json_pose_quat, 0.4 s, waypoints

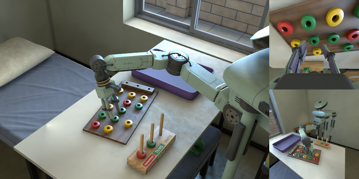R 632 370 65, -32 -14 -94, 40 -92 0, 50. Base. Camera -376 884 1065, 67 -42 -61, -51 -86 2
{"arm": {"position": [0.632, 0.370, 0.065], "rotation": [0.035, 0.964, 0.200, -0.171], "gripper": 0.050}, "base": [0.000, 0.000, 0.000]}

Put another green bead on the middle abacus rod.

{"arm": {"position": [0.632, 0.371, 0.033]}}
